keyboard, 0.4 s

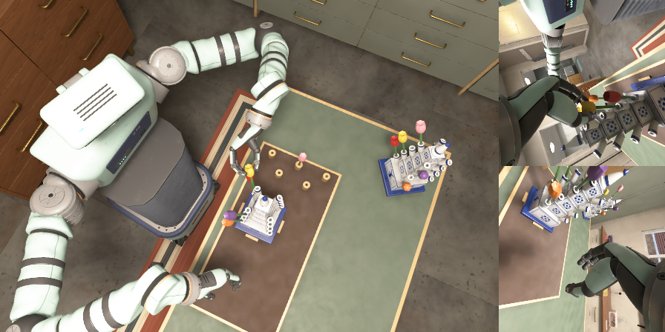R -64 897 -32, 20 91 -36, 88 0 48, 41, tips 12 12 105, 18 66 106, 3 66 105. L -1 877 258, 26 56 -79, 96 -2 29, 17, tips 12 -24 104, 18 -55 105, 3 -53 105. Base. Camera 1102, 0 96 29, 100 0 0

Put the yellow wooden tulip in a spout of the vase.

L> d1 f7 s4 x15
